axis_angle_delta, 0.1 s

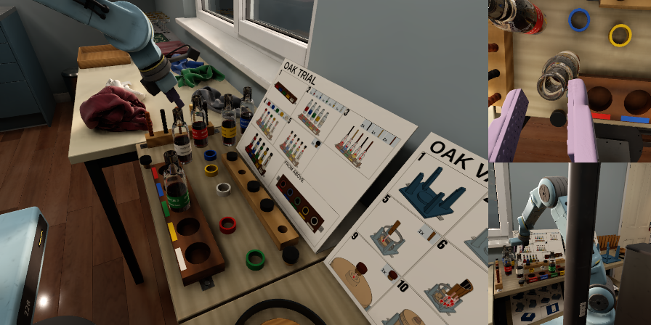R 569 197 193, 41 10 -91, 26 -96 1, 35. Base. Camera 460 -444 477, 33 73 -60, 91 -41 1

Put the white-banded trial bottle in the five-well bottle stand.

position: 0.2 0.4 -0.2; rotation: 0.81 -0.20 0.55 0.3
base: 0.0 0.0 0.0
